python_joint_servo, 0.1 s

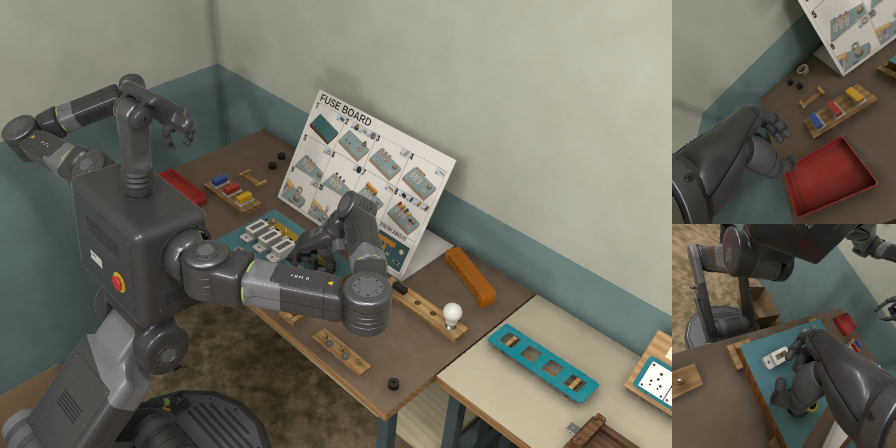R joints 95 61 -89 115 124 -78 -75, 339 -192 97, 1 0 -100, -57 82 0, 17, tips 17 25 106, 17 70 108, 6 43 74, -10 40 66, -21 39 59. L joints 126 102 -100 130 80 -76 29, 361 407 173, 0 0 -100, -100 0 0, 28, tips 15 -25 124, 24 -68 125, 6 -68 126, -10 -40 66, -22 -39 59. Torso joints 224. Base. Camera -507 -1193 1272, 53 58 -62, 74 -67 1
right.servo_j([1.651, 1.072, -1.559, 2.008, 2.170, -1.369, -1.311])
right.gripper.move(0.017)
right.move_thumb(0.017, 0.025, 0.106)
right.move_index(0.017, 0.070, 0.108)
right.move_middle(0.006, 0.043, 0.074)
right.move_ring(-0.010, 0.040, 0.066)
right.move_little(-0.021, 0.039, 0.059)
left.servo_j([2.194, 1.784, -1.749, 2.274, 1.395, -1.324, 0.507])
left.gripper.move(0.028)
left.move_thumb(0.015, -0.025, 0.124)
left.move_index(0.024, -0.068, 0.125)
left.move_middle(0.006, -0.068, 0.126)
left.move_ring(-0.010, -0.040, 0.066)
left.move_little(-0.022, -0.039, 0.059)
torso.move(0.224)
base.move(0.000, 0.000, 0.000)

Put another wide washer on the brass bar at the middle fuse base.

right.servo_j([1.630, 1.212, -1.548, 2.023, 2.183, -1.473, -1.459])
right.move_ring(-0.010, 0.041, 0.065)
left.servo_j([2.194, 1.784, -1.749, 2.275, 1.393, -1.324, 0.508])
left.move_little(-0.021, -0.039, 0.059)
